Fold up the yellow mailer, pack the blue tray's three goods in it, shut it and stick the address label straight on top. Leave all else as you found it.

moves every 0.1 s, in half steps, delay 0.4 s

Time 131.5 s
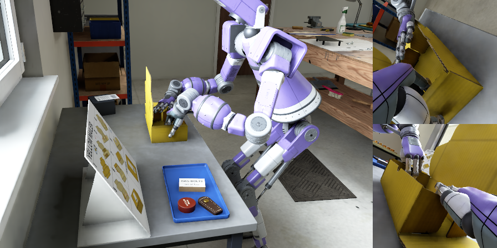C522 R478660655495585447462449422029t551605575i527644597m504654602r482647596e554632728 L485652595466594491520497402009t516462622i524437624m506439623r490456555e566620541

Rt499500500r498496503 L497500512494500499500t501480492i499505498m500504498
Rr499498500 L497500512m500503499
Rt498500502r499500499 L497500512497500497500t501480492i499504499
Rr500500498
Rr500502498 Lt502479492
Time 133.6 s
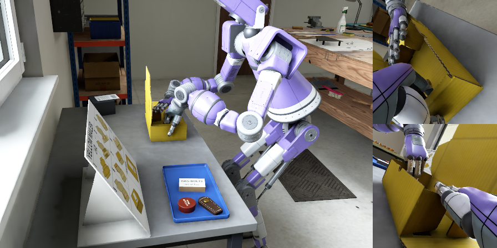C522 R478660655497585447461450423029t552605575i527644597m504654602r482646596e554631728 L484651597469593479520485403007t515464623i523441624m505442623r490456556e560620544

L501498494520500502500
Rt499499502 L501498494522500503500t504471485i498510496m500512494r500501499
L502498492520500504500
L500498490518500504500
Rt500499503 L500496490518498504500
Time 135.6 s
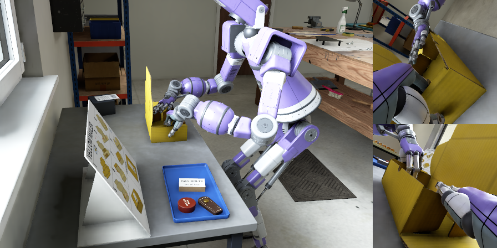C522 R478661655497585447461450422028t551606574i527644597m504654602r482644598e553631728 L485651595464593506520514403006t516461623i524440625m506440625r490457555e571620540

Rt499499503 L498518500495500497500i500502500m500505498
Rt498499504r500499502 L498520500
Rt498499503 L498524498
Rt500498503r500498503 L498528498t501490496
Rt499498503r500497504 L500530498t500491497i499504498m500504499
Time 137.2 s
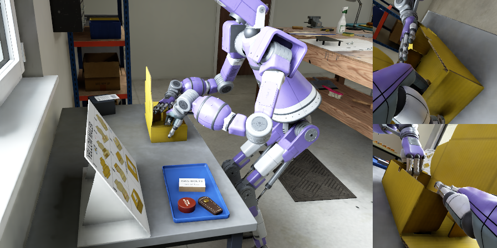C522 R478661655497585447461450422028t552605574i527644597m504654602r482643599e553631728 L485652596465593494520501402007t516463624i523441625m506442624r490457554e567620541

R500506500t501499502
R500504498 Lt500492498
R500504498t500500501r500500501
R500502498
Rt501500500r501501499
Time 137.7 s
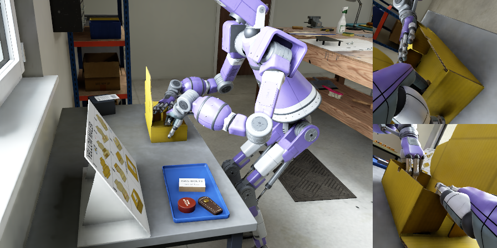C522 R478660655497585448461451422029t550605575i527644597m504654602r482643599e553631728 L484652596464593493520501402007t516464624i523442625m506442624r490457554e567620541

R498502500t500500499r501501499
R498502500t500500499r501500500
Rt501500499r501500500
R498502498
Rr500501499
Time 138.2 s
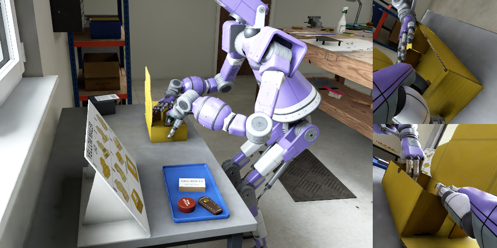C522 R478660655497585448461451422029t550605576i527644597m504654602r482644598e553631728 L484652596464593493520500402007t516464624i523442625m506442624r490457553e567620541

Rr500500499
Rr500500499 L502542492
hold
Rr499500500 L502544492
Rr500500501
hold
L504544493
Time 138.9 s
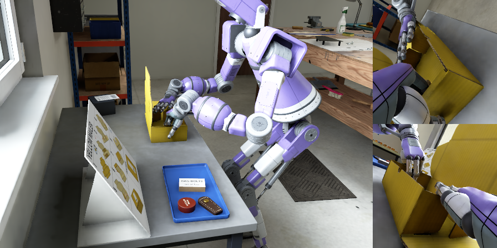C522 R478660655497586448461451422029t551605574i527644597m504654602r483645597e553631728 L484652596464593493520501402007t516464624i523442625m506442624r490457553e567620541

hold
Rr500500499
Lt500492498i500499500
Rr500499500 L504546493t500493498r500500503
Lm500500501
Rr500500501 Lt500494498r500500504
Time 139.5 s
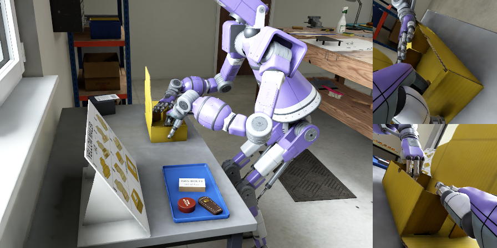C522 R478660655497585448461451422028t551605574i527644597m504654602r483646597e553631728 L484652596463593493520500402007t516465624i523442624m506443624r490457553e567620541

hold
Lr500501505
hold
hold
Rr499500500 L504534493504498493500t500492498m500501499
L503522495510500494500t500490498i500502500r501500504
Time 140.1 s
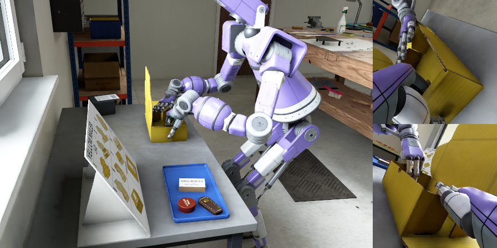C522 R479660655497586448461451422028t551605574i527644597m504654602r483645597e553631728 L484652596463593493520501402008t516465624i523441624m506442625r489457553e567620541

L501512496519500496500t501490497
Rr500500499 L501504494527500500500t501490497m500502499r500500502
Rr500499500 L501502494528500502500i500501499
L499502494528500502500
Rr500499501 L499508494524498503500t501488496i500502499m500503499
Rr500501500 L501514496518498502500
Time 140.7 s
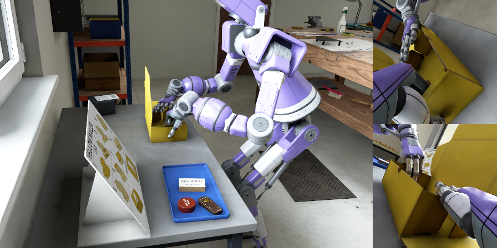C522 R478660655497585448461451422029t551605574i527644597m504654602r482646597e553631728 L485652596464593499520506402007t515465624i523442625m506442624r490457555e568620541

L501522496
Rt501500500r501499501 L501528496
Rt503499500r501499502 L501532496r500501499
Rt504499500r501498502 L500534498499500496500t501488497
L500534498497500493500r500501499
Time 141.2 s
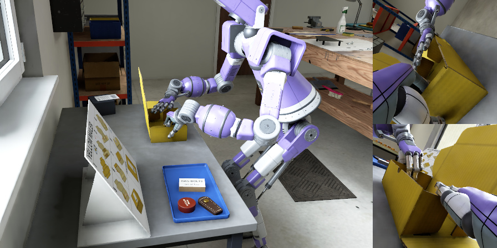C522 R478660655497586448461451422029t551605574i527644597m504654602r482645597e553631729 L485651596461591516519525405008t515465625i523443624m506442625r489456557e574621540

Rr500498502
hold
hold
R494498499
R490494498r499500500
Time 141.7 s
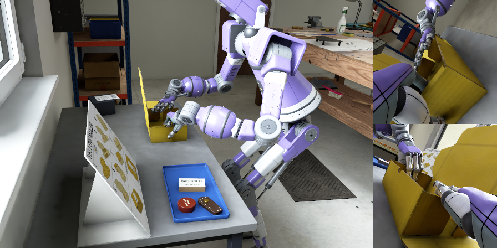C522 R478660655497586448461451422029t555604574i527644597m504654602r483645597e553631728 L484652596459589517518527405007t515465624i523443624m507443625r489455558e574622541

R488496497 L500530498503500495500
R488500497 L500526498
R492504500499500496500 L500522498505500495500
R498508502500502492500 L500518498505500495500
R502512502500502492500
R503514503502502492500
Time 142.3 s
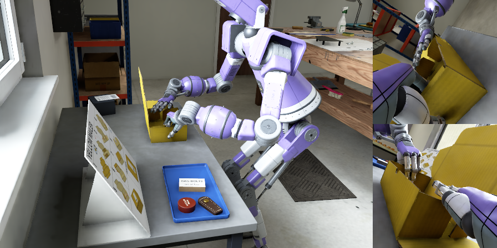C522 R477659655497586448461452422030t556604574i527644597m504654602r482644598e552631728 L484652596459589518518527406007t515465625i523443624m507442625r489455558e574622541

R503516503502502490500
R504518501502502490500
L500522498
R500514498502500492500r497497504 L500526498
L500532498499500496500
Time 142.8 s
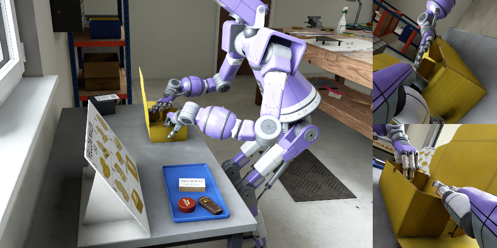C522 R477660655500585448458453422030t556604574i527644597m504654602r483647594e552631728 L485652596460589519518529406007t515465625i523443624m507442625r489455558e574622541

Rr496496505 L500536498495498495500
L500540500491498492500
Rr496495506 L500544500491500492500
Rr496495506 L500546500490500490500
Rr496495507 L502548498490500490500
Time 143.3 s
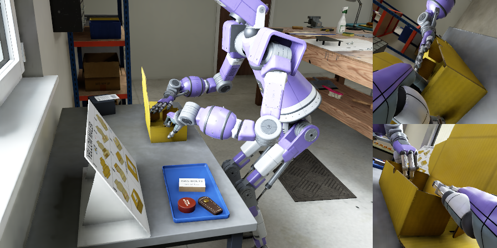C522 R478660656501585448456454423030t556604574i527644597m504654602r484649592e552631728 L484652596459589518518528406007t515465625i523443624m507442625r489455558e574622541

L502550498490500490500
Rr497493508 L502552498490500490500
Rr497491511
Rr497491510
Rr497493507
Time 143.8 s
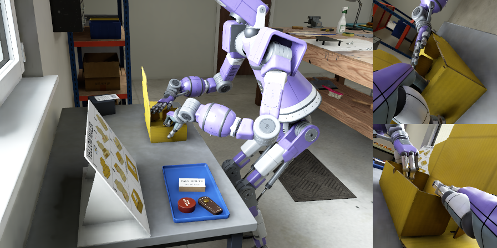C522 R478660655501585448457453423030t556604574i527644597m504654602r482649593e552631728 L484652596459591511519521404006t516464625i524443624m507442625r490456556e573621540

Rr496494506
Rt499500500r497494506
R498516498501500496500 L502548498502500490500
R499518496502498498500 L502542498504500491500
R499518496502498500500 L502538498506500491500
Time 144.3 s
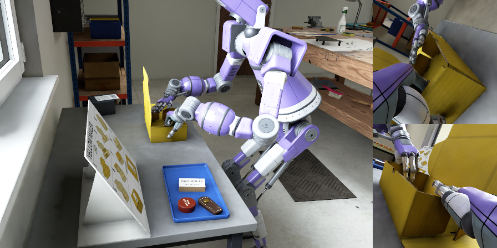C522 R478660655501585448457453423030t556604574i527644597m504654602r482644598e552631728 L484652596459591508520518404006t516464625i524442624m507442625r490456556e572621540

R501518496502498500500t500499501r498496504 L500534498506500493500
R501518494t499499501 L500532498r500501499
R501518494502498498500t501498502r499497503 L500530498
Rt503498502r500498503
Rt505497502r500499502
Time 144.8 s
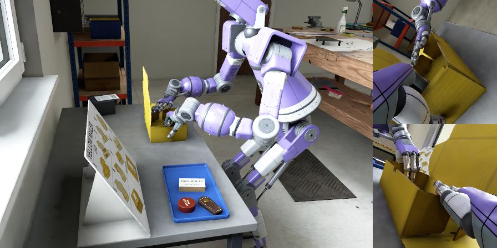C522 R477660655499585448458452423029t554605573i527644597m504654602r481643599e552631728 L484652596460591511520520404007t516464625i524443624m507442625r489456556e572621540

R502518498t505497503r500499502
Rr500498502
Rt504497502r500498502 Lt500486495i499503499m499505498r500501500
Rt502498502r500498502 Lt502476490i498508497m499509496r500502501
Rt500499502r500498502 Lt503467484i498512495m499514493
Rt501499502 L501530496503498495500i498512495r500501500
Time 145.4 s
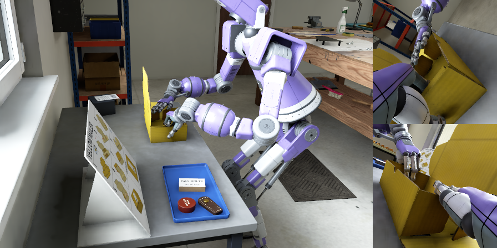C522 R477660655498585447459451423030t555604574i527644597m504654602r482645597e552631728 L484652596460591512520521404007t516464625i523443624m507442625r489456556e573621540

Lt503467484i498512495
L501530496505500495500
Rt501498503 L501530496508500493500
L501530494508500493500
L501532494
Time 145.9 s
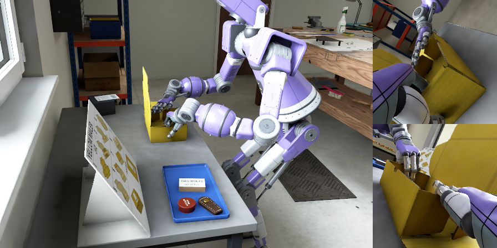C522 R477660655499585447459452423029t556604574i527644597m504654602r483644598e552631728 L484652596460591512520522404004t515463624i523444624m507443624r489456557e573621540

Rt501498503r499499501 L501534496505498495500
L501538496
Rt501498503
Rt500498503 L499540496502500492500
hold
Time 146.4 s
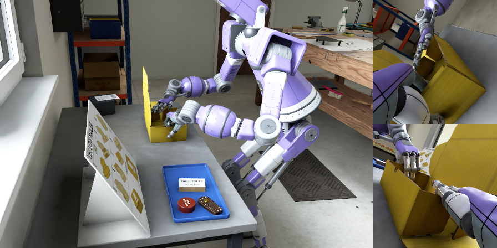C522 R477660655499585447459452423030t557604574i527644597m504654602r483644598e552631728 L484652596459590515519525405004t515463624i523444624m507443625r489455558e574621540

hold
R498520498501498504500 Lt504471486i498510496m498512494r500501499
R498520498502498509500r500499501 Lt503476489i499508497m498510495
R497520497502498509500r500500501 L498540498t502479492i499506498m499508496
R497522497502498509500 Lt502482493i500505498m500507496
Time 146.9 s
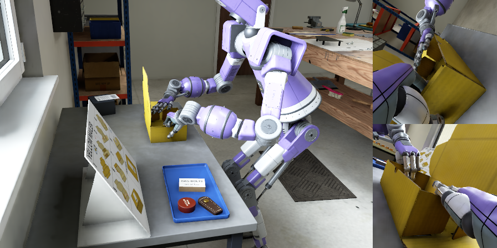C522 R477660655499585447459452423030t555604575i527644597m504654602r482644598e552631728 L484652595458589516519526405004t515462624i523444624m507443625r489455558e575622541

L498540498500500490500t502484495m500507497
Rr500498503 L498542498498500489500t502485495i500504499m500506497
R502522498502498502500t503497503r500496504 L498544500496500491500t502486495i499503499
L498544500494500490500t502487496m500505498
Rt504497502r499495505 L498546500494500490500
